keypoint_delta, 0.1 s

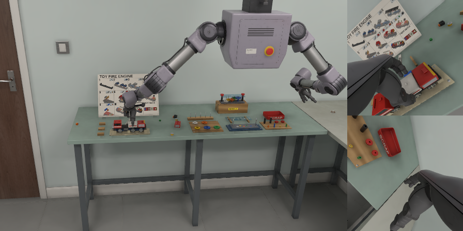R 898 742 2047, 63 76 -15, -14 30 94, 96, tips 15 -12 123, 26 105 124, 5 106 125, -16 106 122, -40 102 103. L -235 862 1923, 0 100 -1, 11 -1 -99, 58, tips 15 -10 124, 24 -83 125, 5 -83 125, -11 -40 63, -27 -39 56. Base. Camera 934, 1 39 92, 100 -2 0

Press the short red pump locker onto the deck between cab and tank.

R500500500t500500500i500500500r500500500 L520478507500501496501501506t500503500i500498500m500497500r500500503l500501503
